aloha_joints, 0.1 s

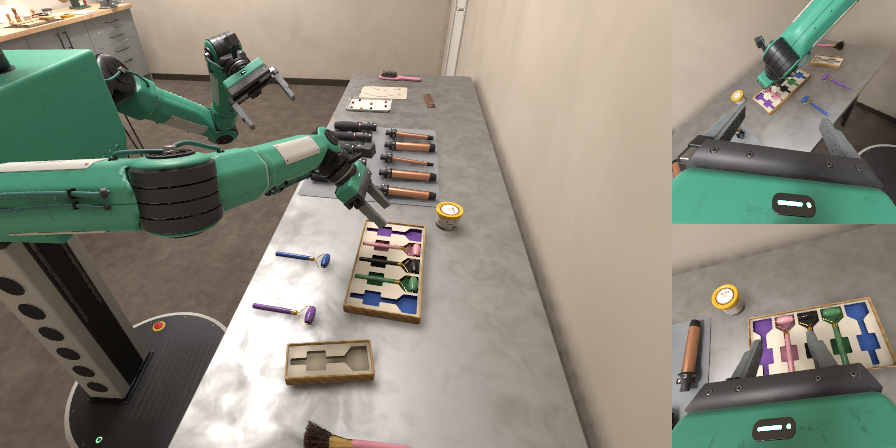R joints 94 2 -109 73 -128 70 94, 760 64 122, 69 -11 -72, -15 -99 0, 65. L joints 28 46 1 140 -107 83 -18, 487 227 303, 63 -59 -51, -78 -48 -40, 110. Torso joints 648. Camera 709 -615 630, -7 78 -63, 100 7 -2
[0.488, 0.800, 0.023, 2.444, -1.869, 1.454, -0.306, 1.00, 1.632, 0.027, -1.894, 1.275, -2.227, 1.225, 1.638, 0.59, 0.648]

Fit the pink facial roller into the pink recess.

[0.490, 0.800, 0.023, 2.443, -1.869, 1.455, -0.305, 1.00, 1.682, 0.045, -1.864, 1.359, -2.197, 1.291, 1.654, 0.84, 0.648]
